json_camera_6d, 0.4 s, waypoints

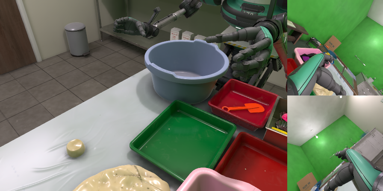R -53 -280 896, -2 53 -85, -91 -37 -21, 96, tips 15 -12 123, 21 106 124, 4 106 125, -13 107 122, -28 104 102. L 170 -99 457, -97 21 -10, -20 -55 81, 96, tips 15 12 123, 21 -106 124, 4 -106 125, -13 -107 122, -28 -104 102. Camera 1304, -1 -79 -61
{"right": {"position": [-0.053, -0.280, 0.896], "rotation": [0.423, -0.767, -0.482, -0.906, -0.367, -0.209], "gripper": 0.096, "thumb": [0.015, -0.012, 0.123], "index": [0.021, 0.106, 0.124], "middle": [0.004, 0.106, 0.125], "ring": [-0.013, 0.107, 0.122], "little": [-0.028, 0.104, 0.102]}, "left": {"position": [0.170, -0.099, 0.457], "rotation": [-0.116, -0.806, -0.581, -0.201, -0.554, 0.808], "gripper": 0.096, "thumb": [0.015, 0.012, 0.123], "index": [0.021, -0.106, 0.124], "middle": [0.004, -0.106, 0.125], "ring": [-0.013, -0.107, 0.122], "little": [-0.028, -0.104, 0.102]}}

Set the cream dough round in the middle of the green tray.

{"right": {"position": [-0.065, -0.260, 0.885], "rotation": [0.420, -0.745, -0.519, -0.908, -0.343, -0.241], "gripper": 0.096, "thumb": [0.015, -0.012, 0.123], "index": [0.021, 0.106, 0.124], "middle": [0.004, 0.106, 0.125], "ring": [-0.013, 0.107, 0.122], "little": [-0.028, 0.104, 0.102]}, "left": {"position": [0.171, -0.104, 0.450], "rotation": [-0.140, -0.812, -0.566, -0.156, -0.546, 0.823], "gripper": 0.096, "thumb": [0.015, 0.012, 0.123], "index": [0.021, -0.106, 0.124], "middle": [0.004, -0.106, 0.125], "ring": [-0.013, -0.107, 0.122], "little": [-0.028, -0.104, 0.102]}}
